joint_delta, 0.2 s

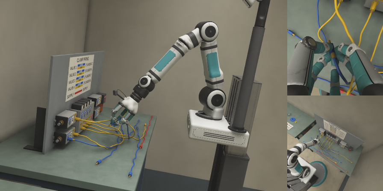R joints -20 11 133 48 5 99, 535 189 133, 49 24 -84, -46 -75 -48, 7, tips 0 -22 144, 10 -4 144, 5 4 143, -3 4 142, -10 -2 144. Torso joints 702. Base. Camera 285 1620 565, 9 -98 -19, -98 -12 15

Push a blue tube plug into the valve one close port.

R479516513515369596518t500526482i463513463m478472466r520473468l537510463 B500500500
